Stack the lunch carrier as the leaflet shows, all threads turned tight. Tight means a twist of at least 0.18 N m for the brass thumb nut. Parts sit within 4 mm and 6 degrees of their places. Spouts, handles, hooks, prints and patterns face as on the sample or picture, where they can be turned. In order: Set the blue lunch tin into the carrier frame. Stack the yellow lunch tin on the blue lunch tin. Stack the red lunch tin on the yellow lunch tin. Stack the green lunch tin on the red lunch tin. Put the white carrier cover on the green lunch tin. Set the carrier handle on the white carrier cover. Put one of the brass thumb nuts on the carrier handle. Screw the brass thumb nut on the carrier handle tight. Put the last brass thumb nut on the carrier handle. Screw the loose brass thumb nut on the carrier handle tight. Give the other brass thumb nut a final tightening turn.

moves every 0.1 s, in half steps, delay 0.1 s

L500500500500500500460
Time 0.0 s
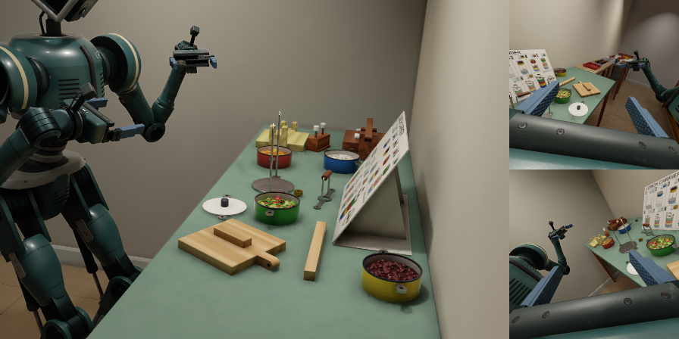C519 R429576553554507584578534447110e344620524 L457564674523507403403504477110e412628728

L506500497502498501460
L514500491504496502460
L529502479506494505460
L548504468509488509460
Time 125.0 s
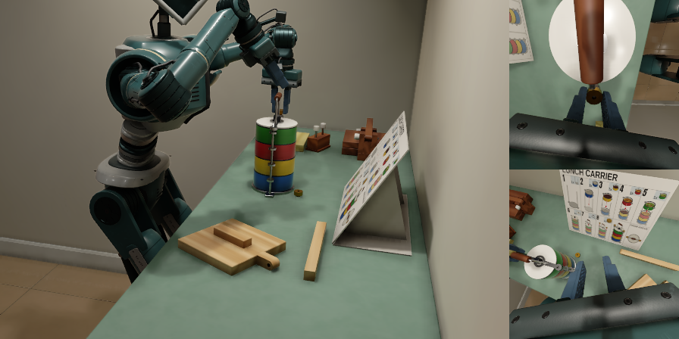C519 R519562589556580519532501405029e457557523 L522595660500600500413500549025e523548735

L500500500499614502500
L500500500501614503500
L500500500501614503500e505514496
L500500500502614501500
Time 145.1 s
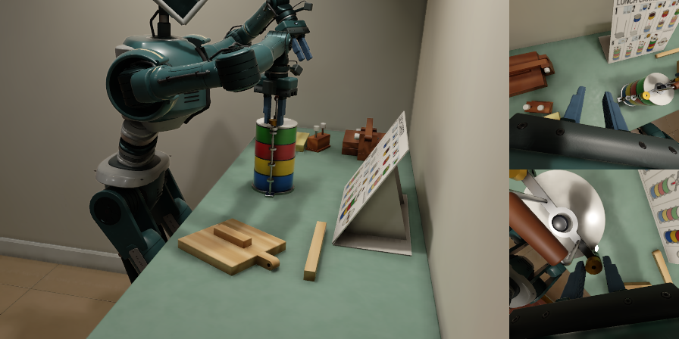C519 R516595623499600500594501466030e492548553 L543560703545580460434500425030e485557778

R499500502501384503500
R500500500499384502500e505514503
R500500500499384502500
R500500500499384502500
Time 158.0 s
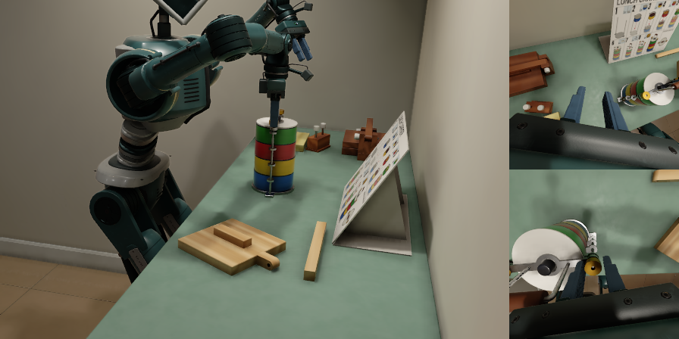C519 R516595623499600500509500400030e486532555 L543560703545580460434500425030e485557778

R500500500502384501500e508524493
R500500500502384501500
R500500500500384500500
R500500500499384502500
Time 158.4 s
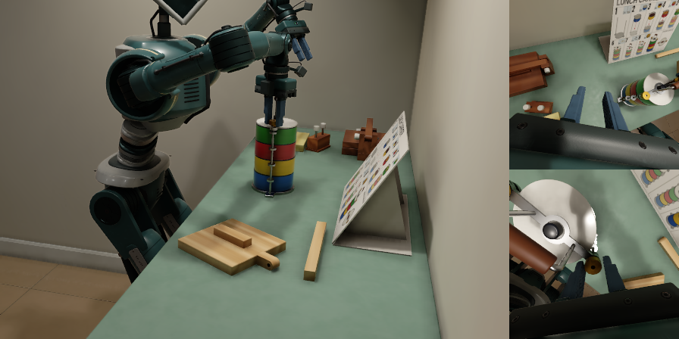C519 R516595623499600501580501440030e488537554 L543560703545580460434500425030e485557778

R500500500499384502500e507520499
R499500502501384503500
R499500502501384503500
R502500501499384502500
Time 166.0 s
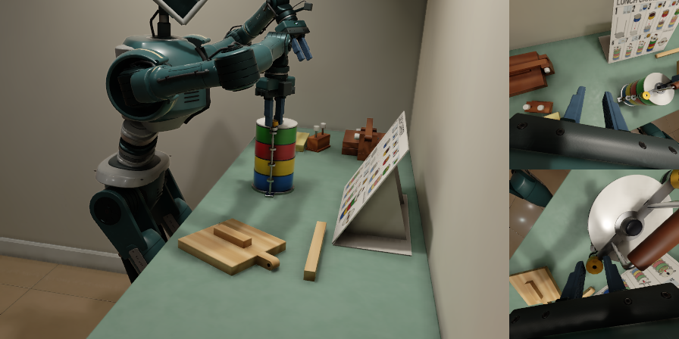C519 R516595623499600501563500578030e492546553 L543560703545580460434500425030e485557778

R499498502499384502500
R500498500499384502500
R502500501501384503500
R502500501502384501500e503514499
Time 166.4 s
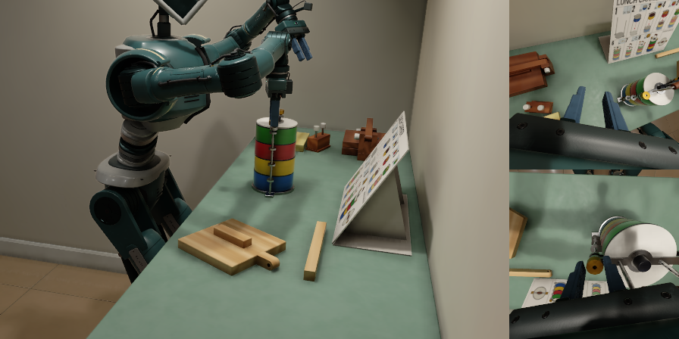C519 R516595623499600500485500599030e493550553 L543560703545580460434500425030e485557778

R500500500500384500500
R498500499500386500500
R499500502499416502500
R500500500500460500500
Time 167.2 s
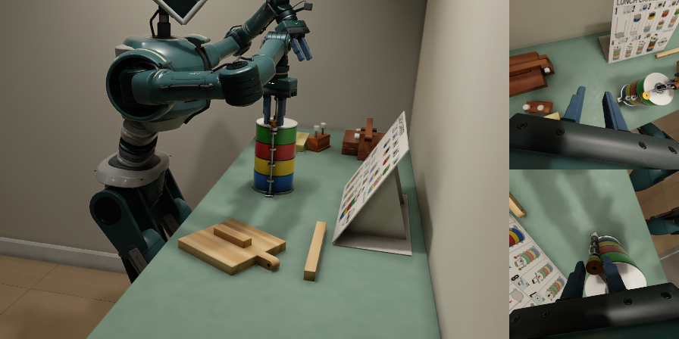C519 R516595623499600501413499550029e494555553 L543560703545580460434500425030e485557778

hold
hold
hold
R500500500500532500500
R500500500500578500500
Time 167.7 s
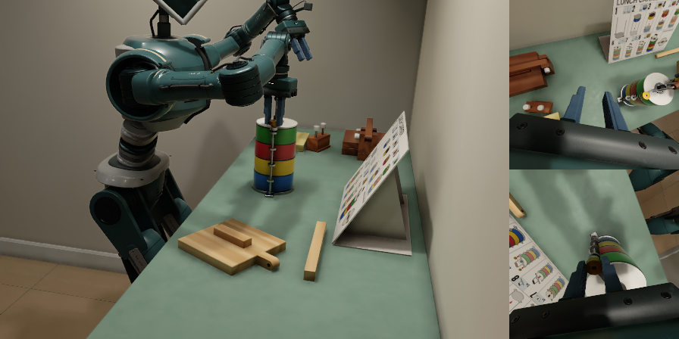C519 R516595623499600501414499552025e494555553 L543560703545580460434500425030e485557778

R500500500500608500500
R501500498498614499500e496480500
R501500498498616499500
R501500498498616499500
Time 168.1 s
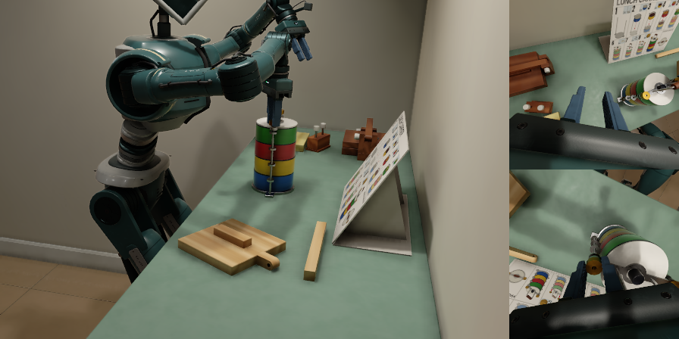C519 R516595623498600501472499596025e493552553 L543560703545580460434500425030e485557778

R501500498498616499500e494478499
R501500498499616497500
R502500496498616499500
R502500496498616499500e492472503
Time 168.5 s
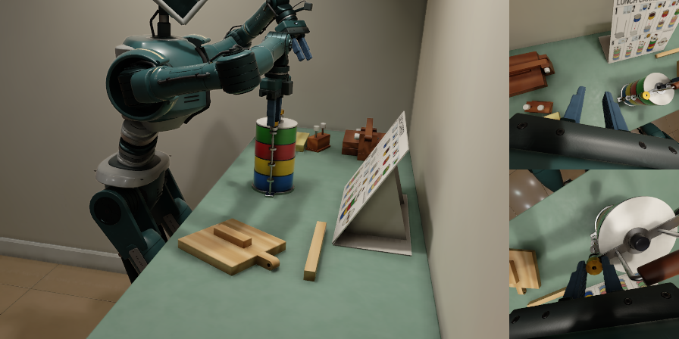C519 R516595623498600501552500585025e492548553 L543560703545580460434500425030e485557778

R502500496496616498500
R502500496496618498500
R500500496496616498500
R500500496498616499500
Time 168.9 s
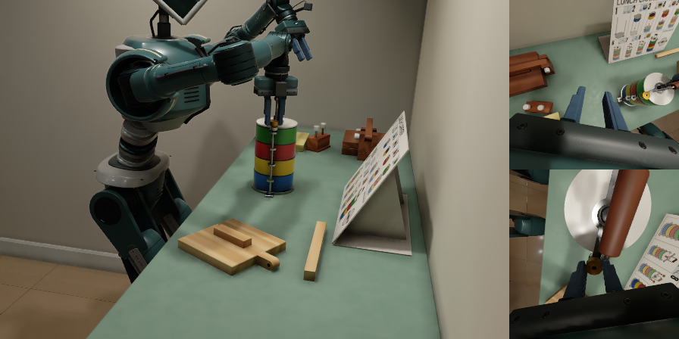C519 R516595624498600501598501519025e491544553 L543560703545580460434500425030e485557778

R500500496496616498500e491472504
R500502496496616498500
R500502496496616498500
R500502496496618498500
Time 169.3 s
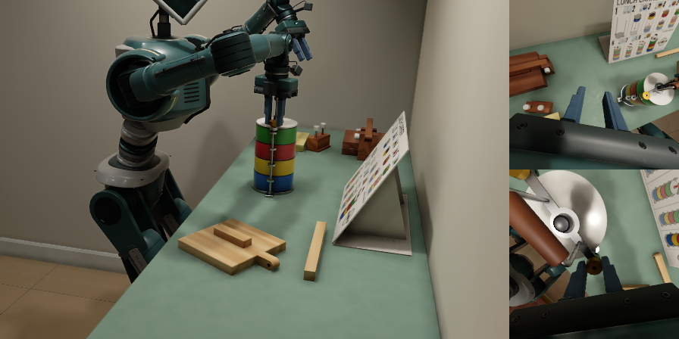C519 R516595624498600502574503433025e489538554 L543560703545580460434500425030e485557778

R498502495496616498500e489468508
R498502495496616498500
R498502495496616498500
R498502495496616500500
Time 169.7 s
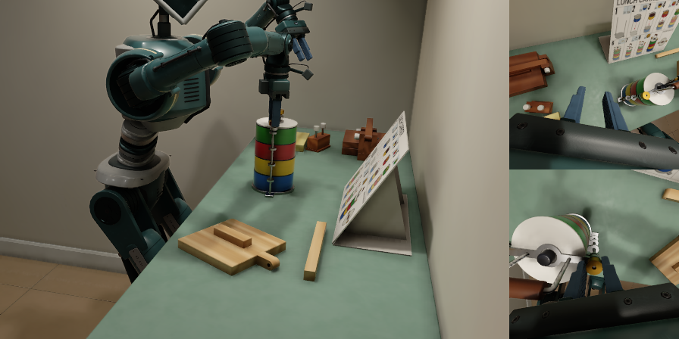C519 R516595624499600502501503400025e486532555 L543560703545580460434500425030e485557778

R498502495496616500500e487464516
R498502495496616500500
R498502495496616500500
R498502495496616500500
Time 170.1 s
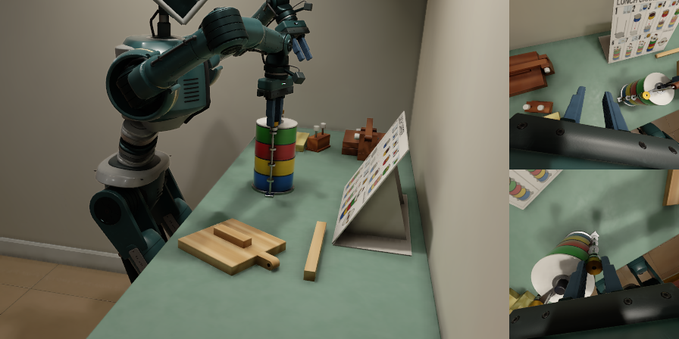C519 R516595624499600503427501432025e483526557 L543560703545580460434500425030e485557778

R498502495496616500500
R498502495495614502510
R500502496495582502505e489470521
R501500498497538501500
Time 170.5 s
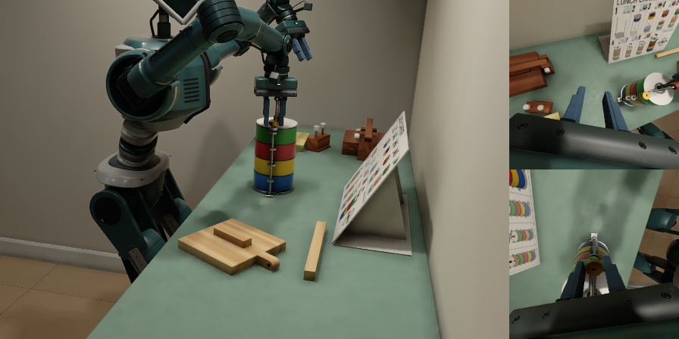C519 R516596623499600501400499495031e481521559 L543560703545580460434500425030e485557778

R500500500500476500500
R500500500500424500500
R500500500499392502500
R499500502499384502500
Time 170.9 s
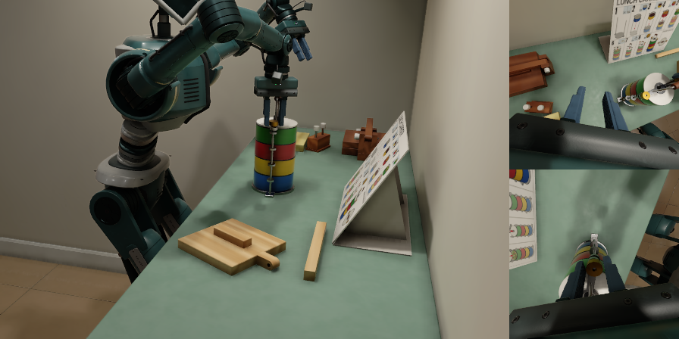C519 R516595623499600501405499470030e482521559 L543560702545580460434500425030e485557778

R499500502501384503500
R500500500501384503500
R500500500502384501500e510526489
R500500500502384501500
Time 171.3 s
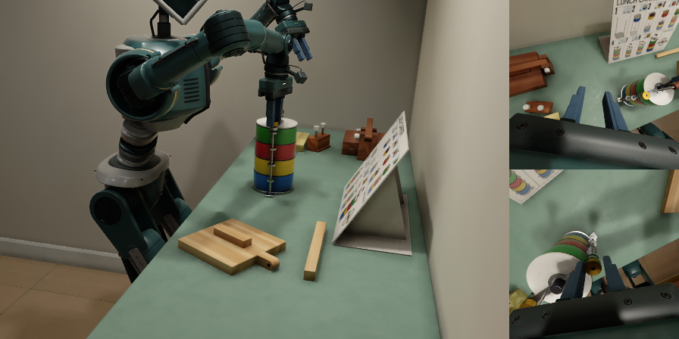C519 R516595623499600501458500409030e485529556 L543560703545580460434500425030e485557778

R498500499499384502500
R500500500499384502500
R500500500500384500500
R500500500502384501500e507522495
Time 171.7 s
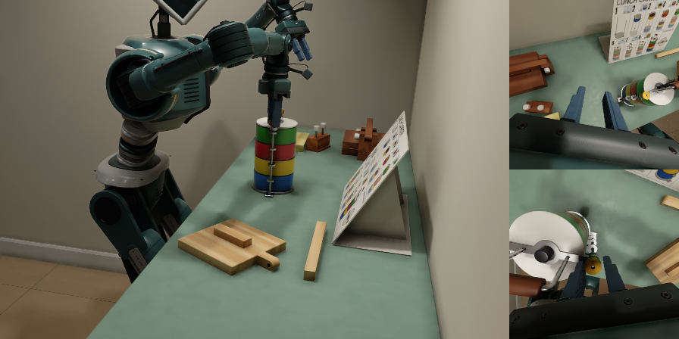C519 R516595623499600500539501408030e487534555 L543560703545580460434500425030e485557778

R500500500501384503500
R501500503501384503500
R500500500500384500500
R500500500500384500500
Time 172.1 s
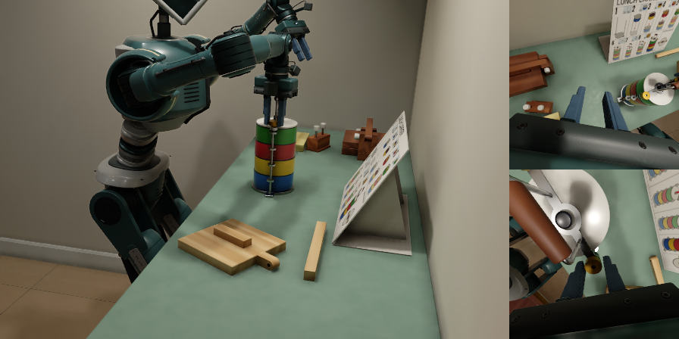C519 R516595623498600501594502466030e489540554 L543560703545580460434500425030e485557778

R500500500499384502500e507518499
R499500502501384503500
R500498500501384503500
R500500500502384501500
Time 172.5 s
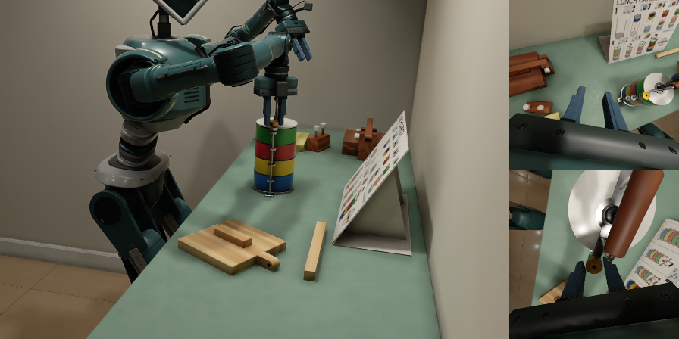C519 R516595623499600501589501546030e491544553 L543560703545580460434500425030e485557778

R500500500500384500500e506518501
R500500500500384500500
R500500500499384502500
R500500500499384502500
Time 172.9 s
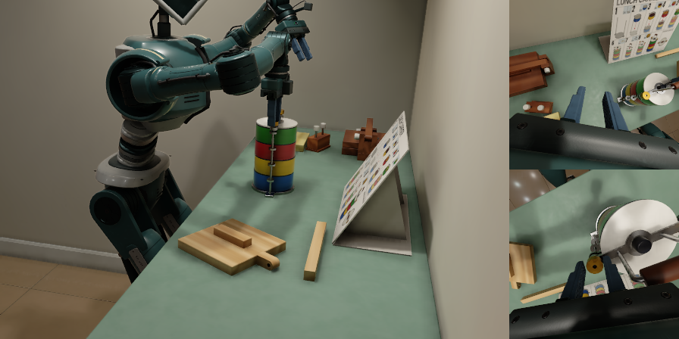C519 R516595623499600501526499597030e492549553 L543560703545580460434500425030e485557778

R502500501499384502500e505514503
R499500502500384500500
R499500502500384500500
R500500500499384502500
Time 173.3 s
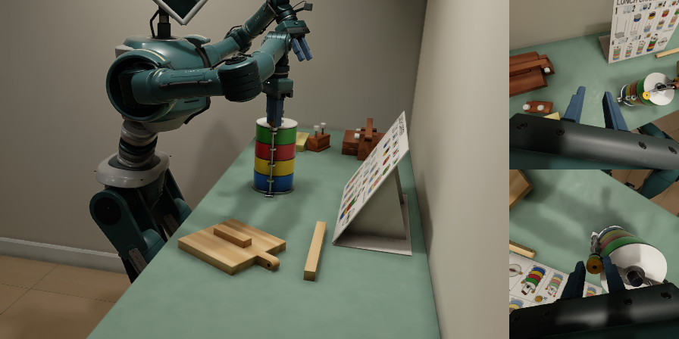C519 R516595623499600501446499584030e493552553 L543560703545580460434500425030e485557778

R500500500499416502500
R500500500500460500500
hold
R500500500500500500500
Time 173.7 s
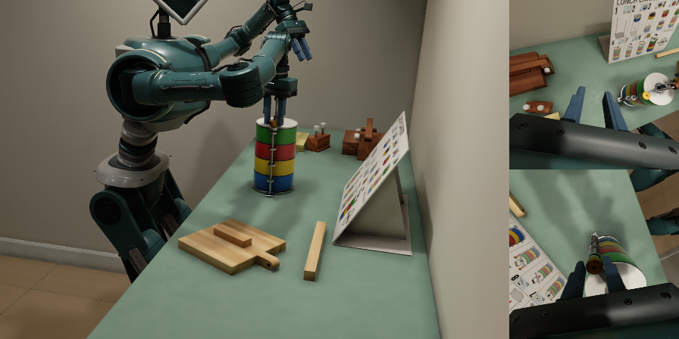C519 R516595623499600501413499549030e494556554 L543560703545580460434500425030e485557778

R500500500500502500487
hold
hold
R501498498500500500500
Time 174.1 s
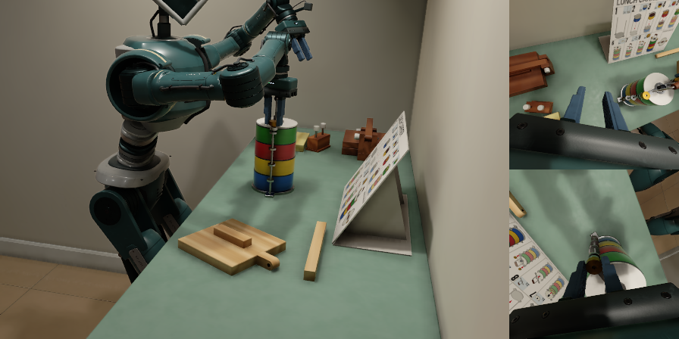C519 R516595623499600501413499550025e494556554 L543560703545580460434500425030e485557778

R501498498500502500500
R501498498500534500500e496488498
R501498498500578500500
R501498498500606500500
R501498498501616498500
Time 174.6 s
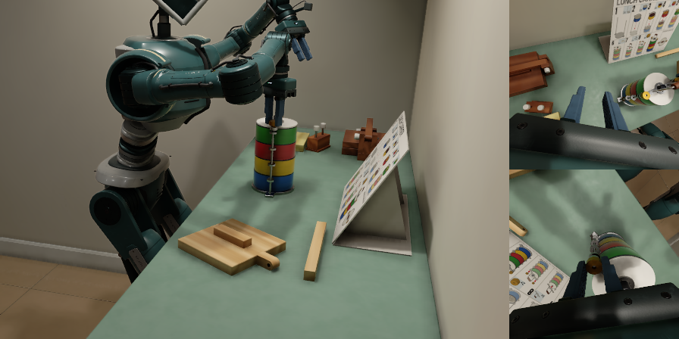C519 R516595623499600501435499576025e494554553 L543560703545580460434500425030e485557778

R501500498499618497500e494476499
R501500498499618497500
R501500498499618497500
R501500498499616497500
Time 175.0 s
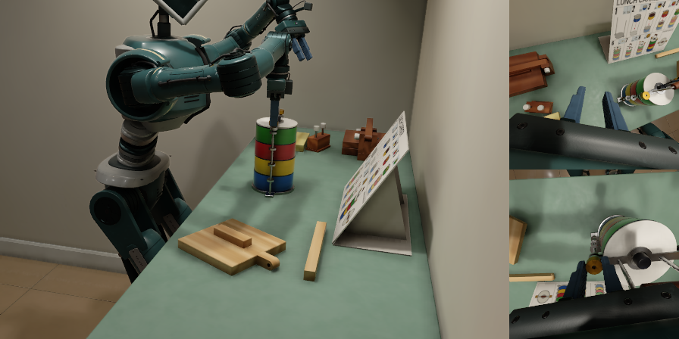C519 R516595623498600501523499597025e493549553 L543560703545580460434500425030e485557778

R501500498499616497500
R502500496498616499500e491472500
R502500496498618499500
R502500496496618498500
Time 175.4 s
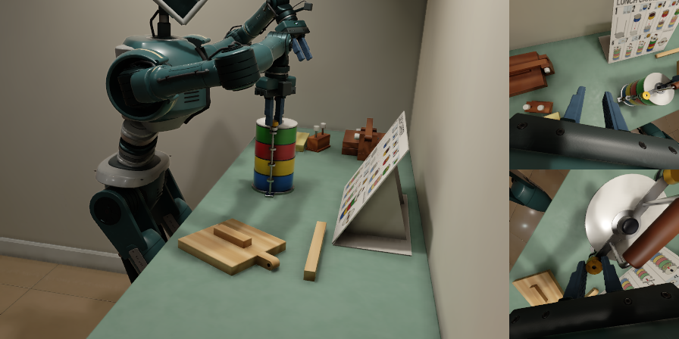C519 R516595623498600501587501549025e491545553 L543560703545580460434500425030e485557778

R502500496496618498500
R500500496496616498500
R500500496496616498500e490472502
R500500496496616498500
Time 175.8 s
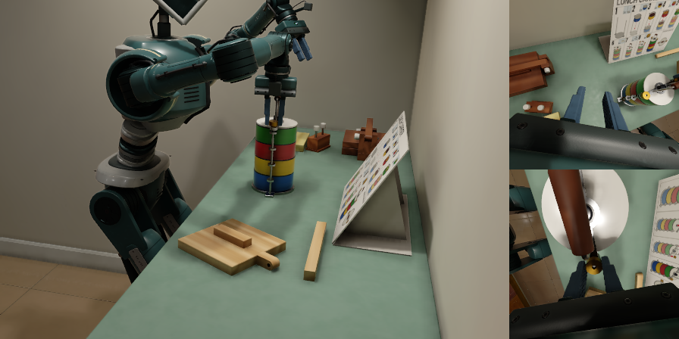C519 R516595624498600502595502469025e490541553 L543560703545580460434500425030e485557778

R500500496496618498500
R500500496496618498500
R500500496496616498500e489468508
R500500496496616498500
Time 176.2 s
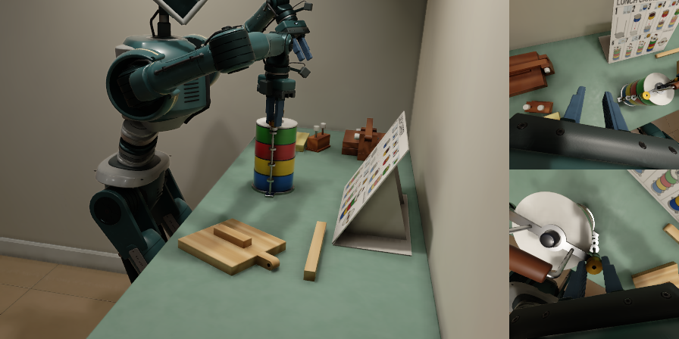C519 R516595624498600502541503409025e488536554 L543560703545580460434500425030e485557778

R500502496496616498500
R500502496496618500500
R500502496496618500500e487464516
R498502495496616500500
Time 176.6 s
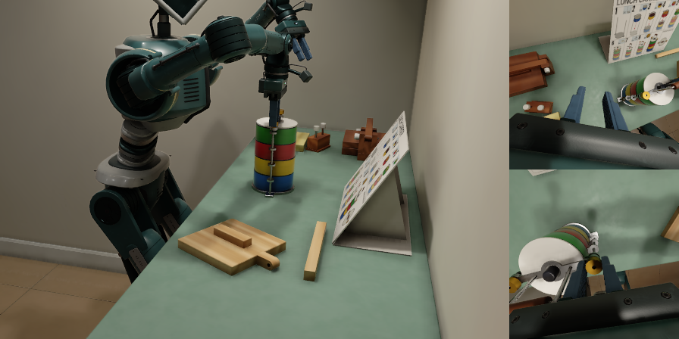C519 R516595624499600503470502405025e486532555 L543560703545580460434500425030e485557778

R498502495496616500500
R498502495496616500500
R498502495495618502500
R500502496495616502510e485462524
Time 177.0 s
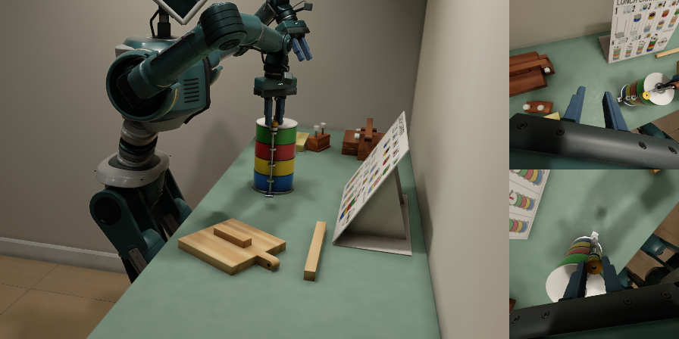C519 R516595624500600502406500467025e482524558 L543560703545580460434500425030e485557778

R501502494495584502505
hold
R498500499499476502500
R499500502502422501500
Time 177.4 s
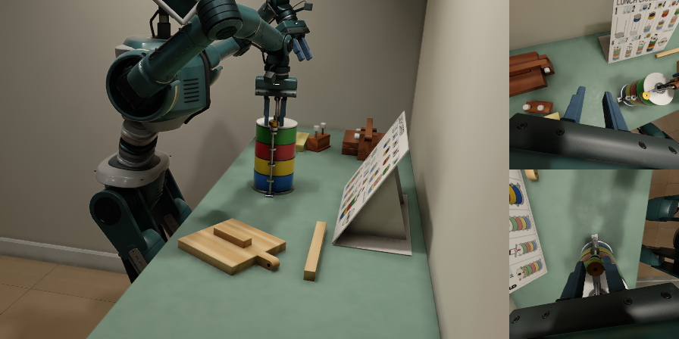C519 R516595623499600501400499496030e481520560 L543560703545580460434500425030e485557778

R500500500501392503500
R500500500499384502500
R500500500500384500500
R499500502502384501500e512526490
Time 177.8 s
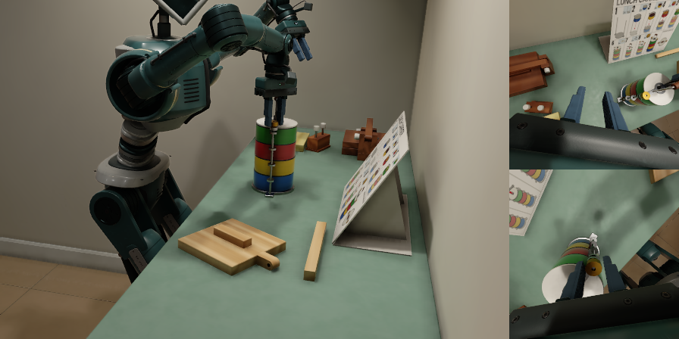C519 R516595623499600500426499433030e484526557 L543560703545580460434500425030e485557778

R500500500501384503500
R499500502499384502500
R500500500500384500500
R500500500502384501500
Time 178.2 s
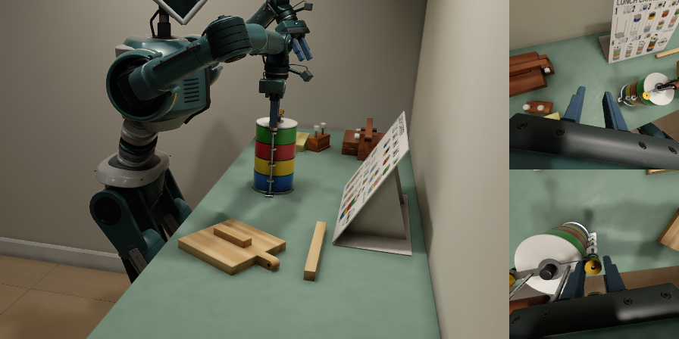C519 R516595623499600500499500400030e486532555 L543560703545580460434500425030e485557778

R500500500501384503500e510524494
R500500500499384502500
R500500500500384500500
R500500500502384501500
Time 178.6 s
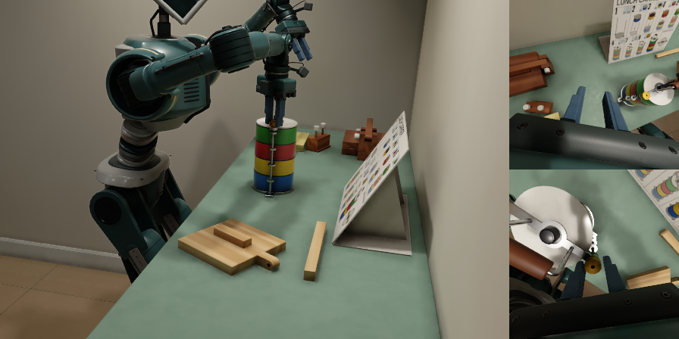C519 R516595623499600500573501432030e488537554 L543560703545580460434500425030e485557778

R500500500501384503500
R500500500499384502500e507518499
R499500502500384500500
R499500502500384500500
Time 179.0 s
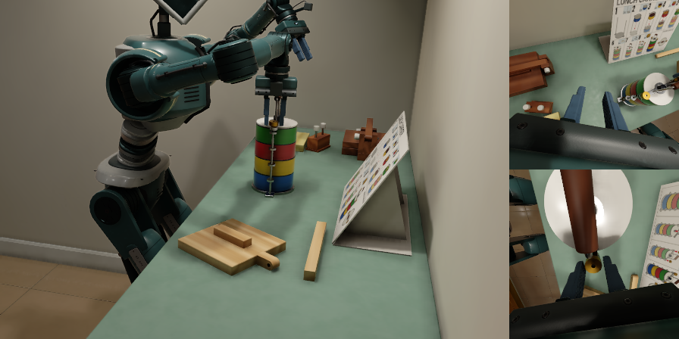C519 R516595623499600500600501508030e490543553 L543560703545580460434500425030e485557778

R500500500499384502500
R500500500499384502500
R500498500501384503500e504516500
R500500500501384503500
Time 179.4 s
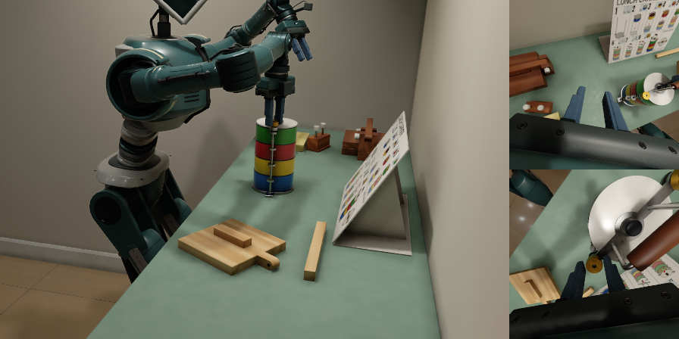C519 R516595623499600500553500585030e492548553 L543560703545580460434500425030e485557778

R500500500499384502500
R499500502500384500500
R499500502500384500500
R500500500499384502500e505516503
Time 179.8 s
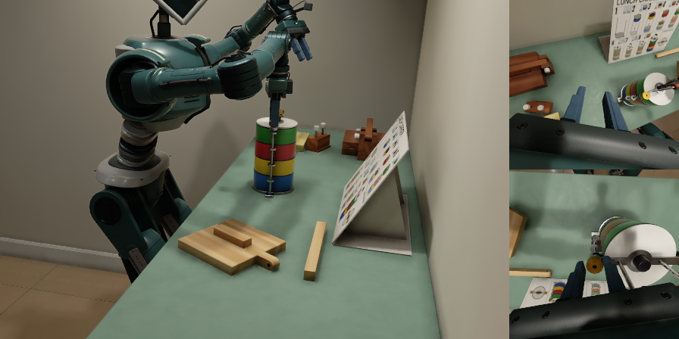C519 R516595623499600501484499599030e493551553 L543560703545580460434500425030e485557778

R500500500499384502500
R502498501500386500500
R500500500500416500500
hold
